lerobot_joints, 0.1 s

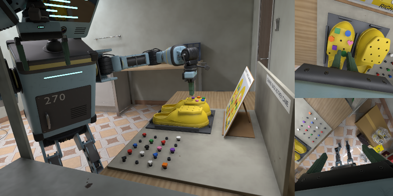R joints 139 26 -72 95 -63 115 -101, 419 -107 407, 0 0 -100, 0 -100 0, 110. L joints 121 85 -92 93 -90 93 -144, 425 573 153, 1 0 -100, 47 -88 0, 18. Torso joints 424. Base. Camera 1091 -239 440, -77 58 -28, 62 78 -10
{"right_j1.pos": 139.1, "right_j2.pos": 25.6, "right_j3.pos": -72.1, "right_j4.pos": 95.0, "right_j5.pos": -63.3, "right_j6.pos": 114.5, "right_j7.pos": -101.2, "right_grip.pos": 100, "left_j1.pos": 120.6, "left_j2.pos": 85.4, "left_j3.pos": -92.4, "left_j4.pos": 92.7, "left_j5.pos": -89.7, "left_j6.pos": 92.8, "left_j7.pos": -144.4, "left_grip.pos": 16, "t1.pos": 424.5, "forward.pos": 0.0, "left.pos": 0.0, "turn_left.pos": 0.0}

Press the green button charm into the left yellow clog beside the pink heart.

{"right_j1.pos": 139.1, "right_j2.pos": 25.6, "right_j3.pos": -72.1, "right_j4.pos": 95.0, "right_j5.pos": -63.3, "right_j6.pos": 114.5, "right_j7.pos": -101.2, "right_grip.pos": 100, "left_j1.pos": 120.6, "left_j2.pos": 85.4, "left_j3.pos": -92.4, "left_j4.pos": 92.8, "left_j5.pos": -89.7, "left_j6.pos": 92.9, "left_j7.pos": -144.4, "left_grip.pos": 0, "t1.pos": 424.5, "forward.pos": 0.0, "left.pos": 0.0, "turn_left.pos": 0.0}
